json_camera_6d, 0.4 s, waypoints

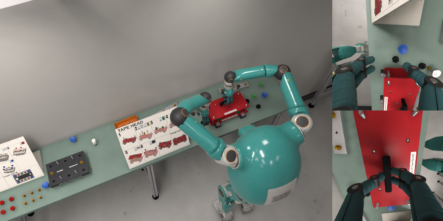R 399 -64 2003, 6 59 81, 37 74 -57, 9, tips 0 -13 144, 12 12 146, -12 13 146. L 225 56 1906, 2 54 84, -39 -77 51, 63, tips 0 44 146, 12 -36 147, -12 -36 146. Base. Camera 2639, -4 -55 -83
{"right": {"position": [0.399, -0.064, 2.003], "rotation": [0.926, -0.334, 0.178, 0.374, 0.735, -0.565], "gripper": 0.009, "thumb": [0.000, -0.013, 0.144], "index": [0.012, 0.012, 0.146], "middle": [-0.012, 0.013, 0.146]}, "left": {"position": [0.225, 0.056, 1.906], "rotation": [-0.921, 0.336, -0.196, -0.388, -0.770, 0.506], "gripper": 0.063, "thumb": [0.000, 0.044, 0.146], "index": [0.012, -0.036, 0.147], "middle": [-0.012, -0.036, 0.146]}, "base": [0.000, 0.000, 0.000]}

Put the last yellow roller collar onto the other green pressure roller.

{"right": {"position": [0.399, -0.064, 2.004], "rotation": [0.926, -0.333, 0.178, 0.374, 0.735, -0.566], "gripper": 0.000, "thumb": [0.000, 0.016, 0.128], "index": [0.012, -0.016, 0.130], "middle": [-0.012, -0.014, 0.131]}, "left": {"position": [0.225, 0.056, 1.905], "rotation": [-0.921, 0.336, -0.196, -0.388, -0.770, 0.506], "gripper": 0.052, "thumb": [0.000, 0.036, 0.146], "index": [0.012, -0.032, 0.147], "middle": [-0.012, -0.032, 0.146]}, "base": [0.000, 0.000, 0.000]}
